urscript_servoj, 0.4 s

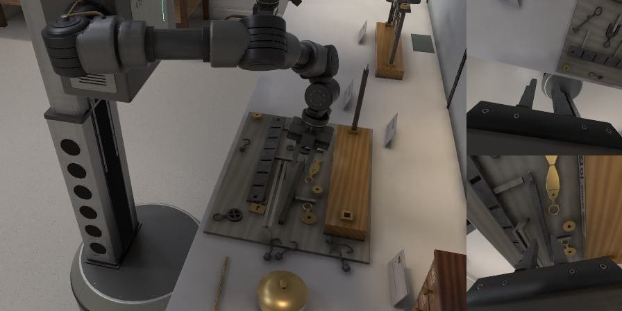R joints 94 -9 -129 65 -67 26 -101, 543 -66 831, -14 -18 -97, 99 -10 -12, 26. L joints 120 53 -118 139 -75 9 -8, 373 331 981, 0 0 -100, -1 -100 0, 31. Torso joints 727. Base. Camera 578 -1038 1647, -17 75 -64, 97 23 1
servoj([1.6475, -0.1590, -2.2567, 1.1276, -1.1763, 0.4463, -1.7690]) # right
rq_move(196) # right
servoj([2.0867, 0.9262, -2.0603, 2.4237, -1.3012, 0.1500, -0.1351]) # left
rq_move(184) # left
set_torso([0.727])
set_base([0.000, 0.000, 0.0000])

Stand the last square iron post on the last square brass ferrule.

servoj([1.5941, -0.1767, -2.3236, 1.0606, -1.1797, 0.4720, -1.8225]) # right
servoj([2.0865, 0.9280, -2.0608, 2.4224, -1.3014, 0.1505, -0.1382]) # left
set_base([0.000, 0.000, -0.0001])
